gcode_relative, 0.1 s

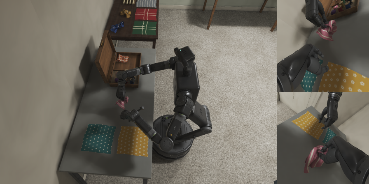R 511 73 973, 0 0 -100, 4 100 0, 0, tips 16 38 123, 17 53 125, 7 45 63, -10 43 56, -22 42 51. L 458 253 952, 0 0 -100, -71 71 0, 22, tips 15 -21 125, 15 -72 126, 7 -44 74, -10 -40 66, -21 -39 59. Base. Camera 286 1060 2336, 6 -62 -78, -100 -7 -2

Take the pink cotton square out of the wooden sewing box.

T1 G91 G1 X2.1 Y0.0 Z-9.6
T2 G91 G1 X0.0 Y0.0 Z0.0 A0.0 B0.0 C0.0 S22.0
